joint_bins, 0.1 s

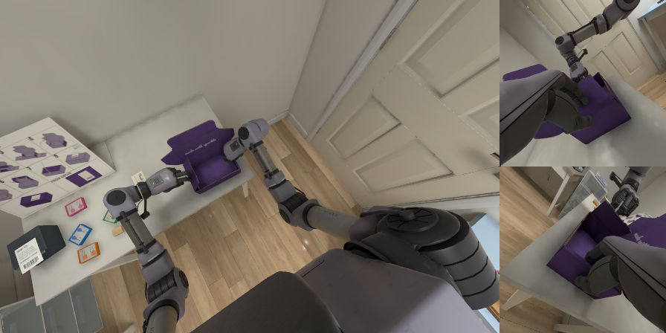R joints 16 -7 92 34 -97 -81, 487 -108 838, 11 7 -99, 2 100 7, 3, tips 15 39 123, 21 57 125, 5 57 125, -12 43 56, -28 40 51. L joints 16 9 94 73 -95 -75, 486 123 901, 9 -44 -89, 2 90 -45, 28, tips 15 -28 124, 22 -66 125, 5 -74 127, -11 -40 66, -27 -37 60. Torso joints 578. Base. Camera 205 -27 1583, 27 -16 -95, -52 -86 0

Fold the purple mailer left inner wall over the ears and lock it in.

128 128 128 128 128 128 0 128 128 128 128 128 128 128 128 128 128 128 128 128 128 128 128 126 128 126 128 128 69 128 128 128 128 128 128 128 129 128 128 128 128 128 128 128 128 128 128 128
